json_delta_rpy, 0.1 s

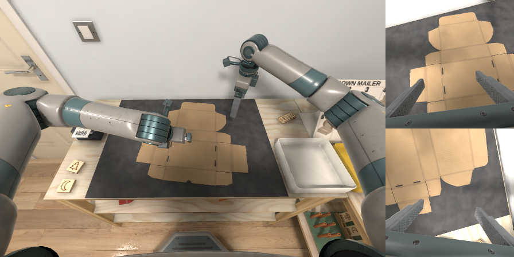R 682 -218 184, 0 0 -100, 89 -46 0, 128. L 518 72 163, 50 -7 -87, -13 -99 0, 128. Base. Head -1 52. Camera 132 -2 714, 62 -1 -79, -2 -100 0

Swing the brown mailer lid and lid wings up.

{"right": {"position": {"x": 3.3, "y": 6.2, "z": -4.7}}, "left": {"position": {"x": -2.6, "y": -6.1, "z": -5.2}, "rotation": {"roll": -0.3, "pitch": -1.0, "yaw": 0.0}}}
